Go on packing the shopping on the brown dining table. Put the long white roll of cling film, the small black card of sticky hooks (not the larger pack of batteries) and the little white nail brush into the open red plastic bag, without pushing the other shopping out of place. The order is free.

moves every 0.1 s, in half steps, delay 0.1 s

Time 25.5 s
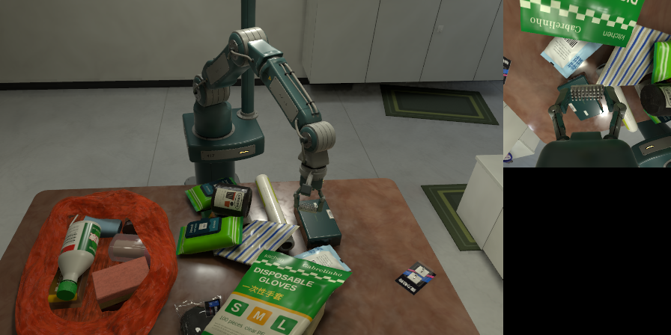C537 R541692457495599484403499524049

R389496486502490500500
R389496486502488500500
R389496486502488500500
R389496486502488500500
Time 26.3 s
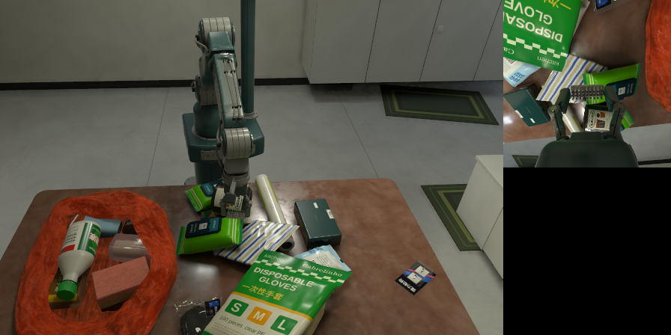C537 R496691450498599485400499507049

R389496486502488500500
R389496486500488500500
R389498486500488500500
R389498486502488500500
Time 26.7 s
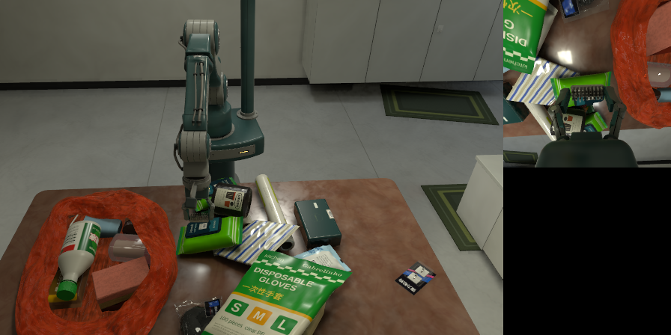C537 R469692446500599486400499497049

R389496486502488500500
R389498486500490500500
R389496486500490500500
R389498486502488502500
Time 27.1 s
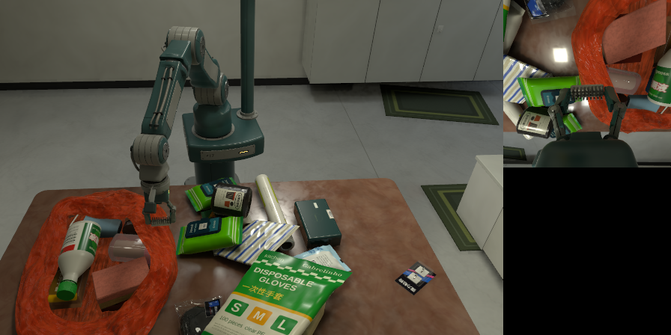C537 R445692443502599487401500489049

R393502487502488502500
R395512487502488500500
R408540490500488500500
R428568493500488500500
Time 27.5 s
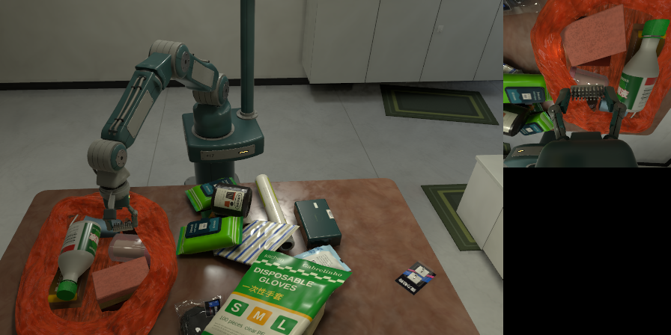C537 R422694439502599489402500480049

R452578496500490500500
R472574497500492502500
R488560500500496502500
R496544501
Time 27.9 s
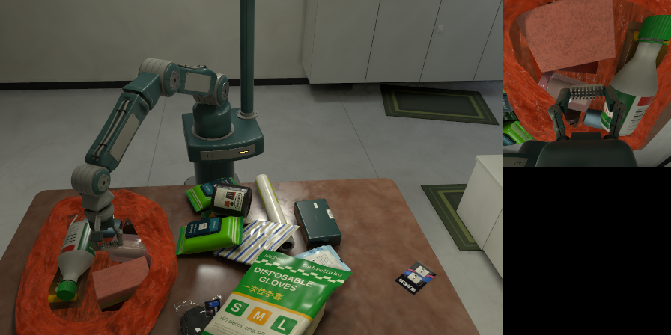C537 R413711438503599490404500473049

R500522502
hold
hold
hold
hold
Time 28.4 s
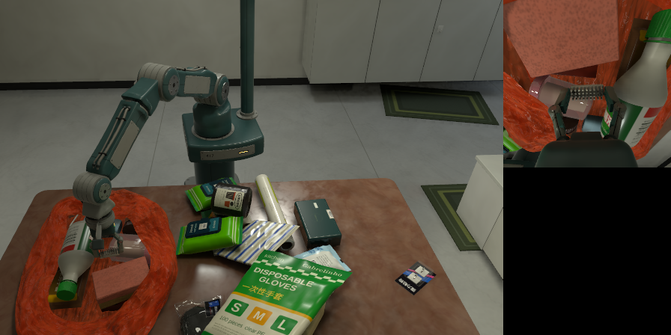C537 R412716438503599490404500473049

hold
R504496503
hold
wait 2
R507508497
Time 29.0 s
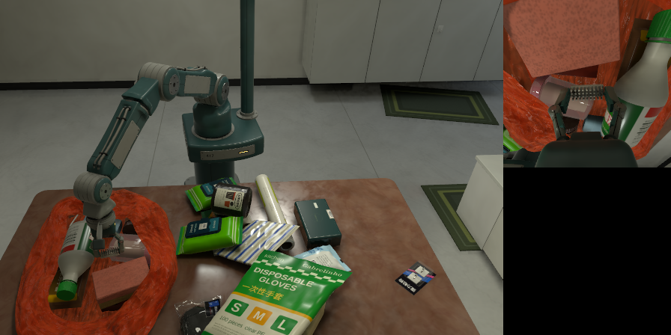C537 R413715438503599490404500473049

R512520492500498500500
R509532494
R504538499
R502538500
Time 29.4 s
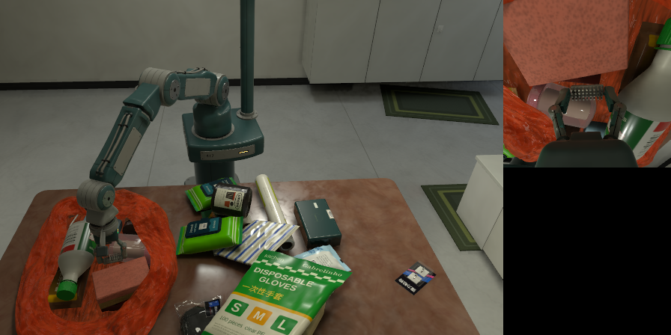C537 R414721436503599490404500472049

R502530500
R502522502
R502516502
hold
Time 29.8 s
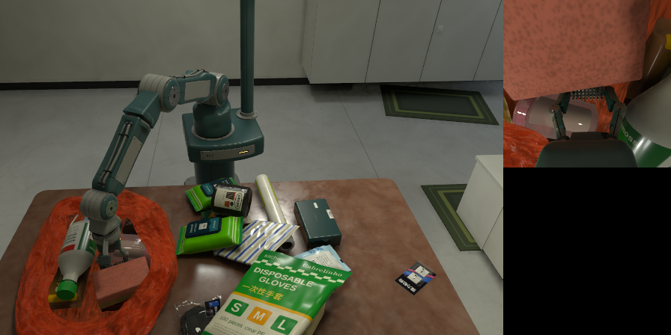C537 R414728436503599490404500472049

hold
R502496502
hold
R502496502500500500510
hold
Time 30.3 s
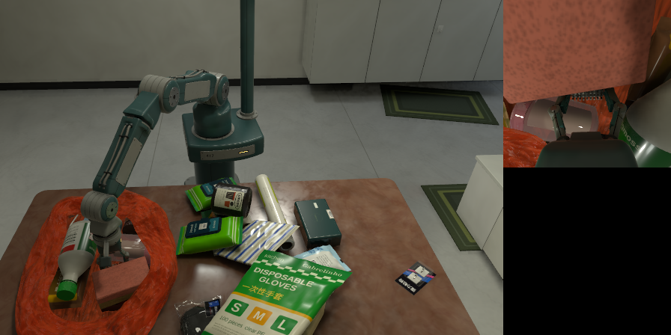C537 R414729436503599490404500472049

R500496502
hold
R500494502
R501482504
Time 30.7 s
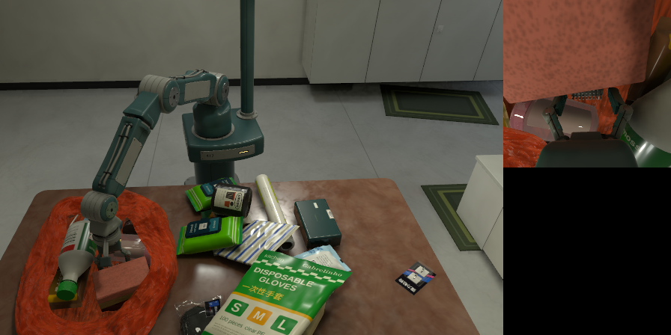C537 R414729436503599490404500472059

R501464504
R499438506
R499418508
R501406506
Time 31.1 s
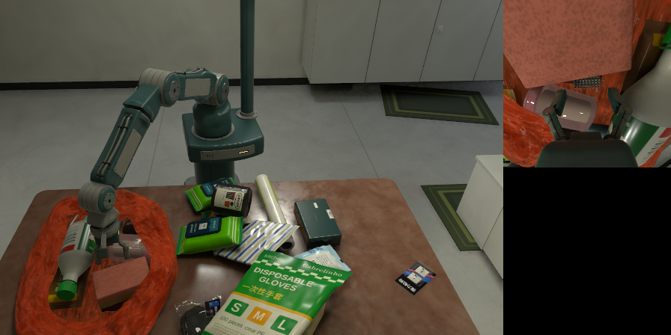C537 R414720437503599490404500472059

R502400502
R502402502
R502412502
R500430502
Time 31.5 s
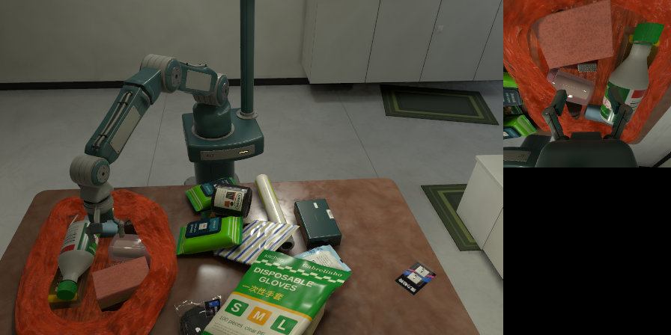C537 R414700437503599490404500472059

R502452502
R502476502
hold
hold
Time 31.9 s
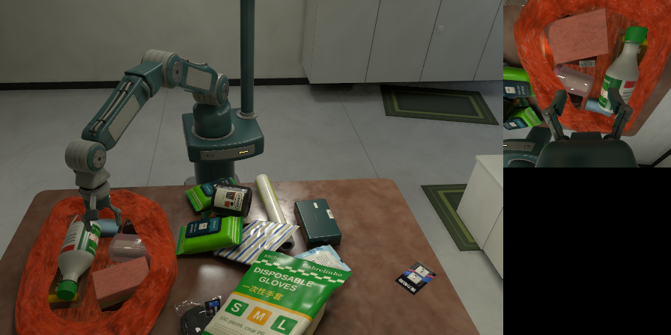C537 R414691437503599490404500472059

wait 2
B501502502
B504509508
B509520516
B514532525
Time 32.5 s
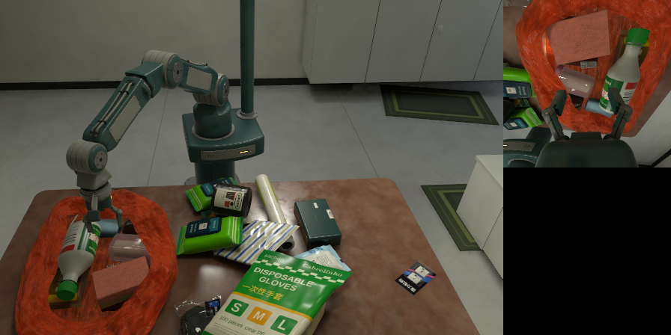C537 R415692437503599490404500472059

B518542533
B520549538
B522554543
B524558548
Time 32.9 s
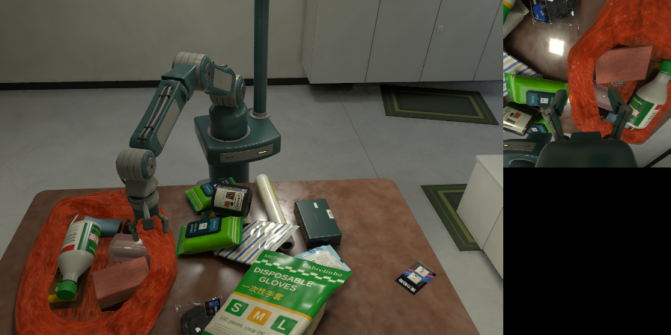C537 R451692429504599490407500462059

B525560550
B525560550
B524559549
B522556546
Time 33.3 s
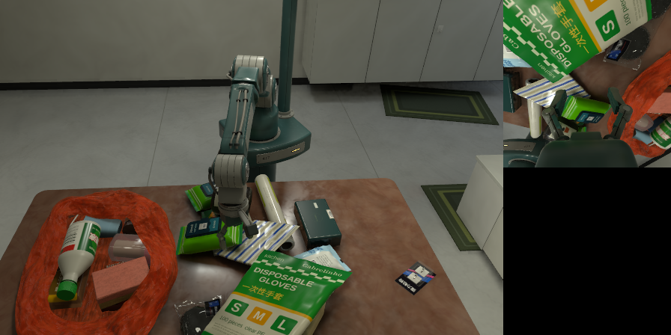C537 R504691425505599491414500449059

B521550542
B518543536
B515534529
B511525521
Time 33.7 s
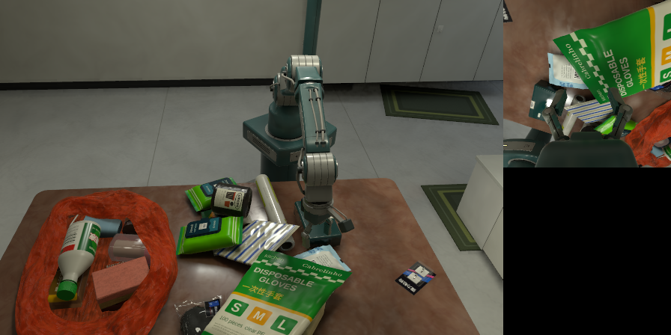C537 R546691427506599492420500439059

B507515513
hold
hold
R508498501500494500511 B500500500
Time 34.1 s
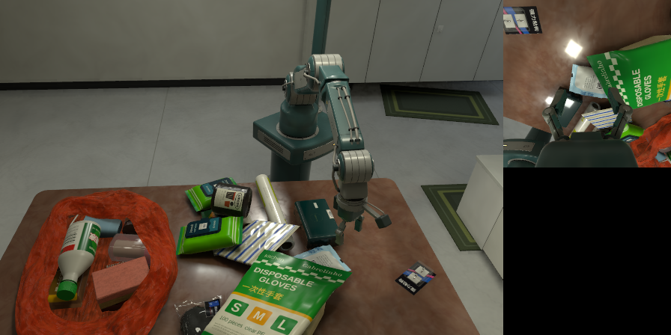C537 R566691430507599492424500435059

R526498505500486502500
R545496508500478502500
R557494510500470502500
R563496511500464502500
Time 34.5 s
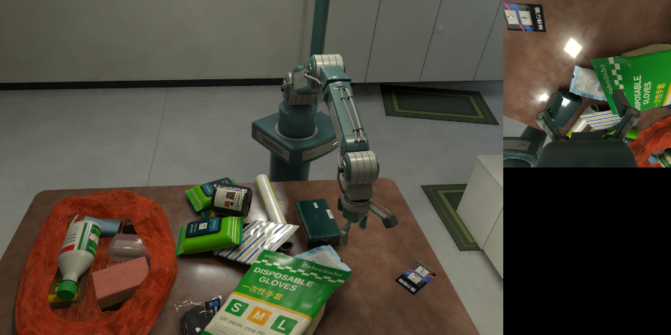C537 R571692430507600493430499428070

R567496512500464502500
R569496510500464502500
R569496510500462502500
R567498512499462504500
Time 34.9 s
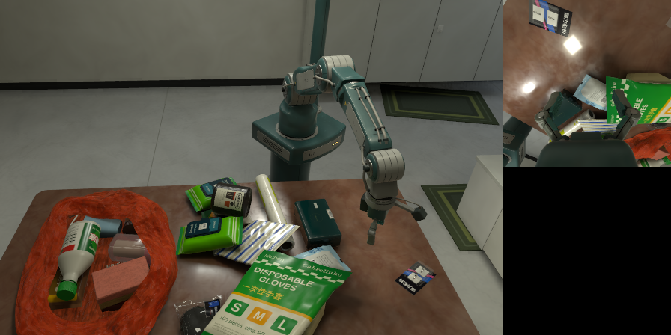C537 R585691432507600495452498412070

R567498512499464504500
R565498511502464502500
R563502509502462502500
R559508508500462502500
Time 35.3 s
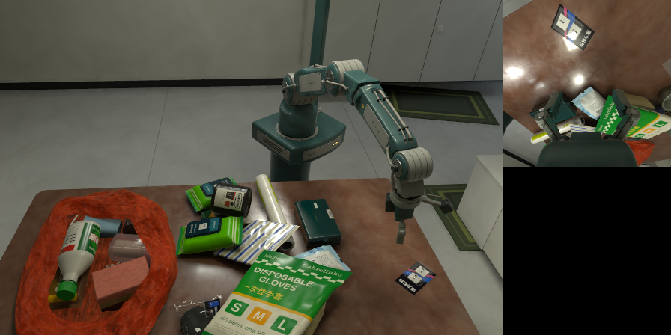C537 R598692434505600496475498403070

R553516509500462502500
R545522508500464502500
R541530507500464502500
R533538506500464502500
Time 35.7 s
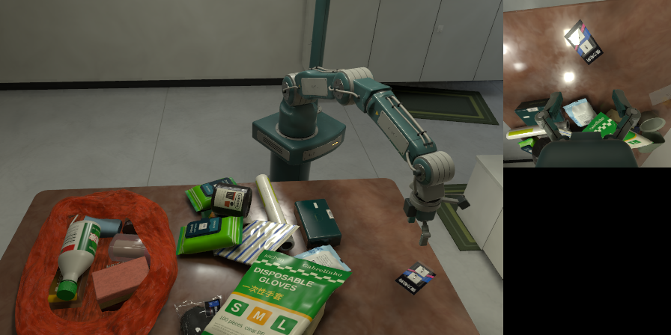C537 R612695435504600498507498400070

R530546505500462502500
R523554506500462502500
R517560505500464502500
R515562505499464504500
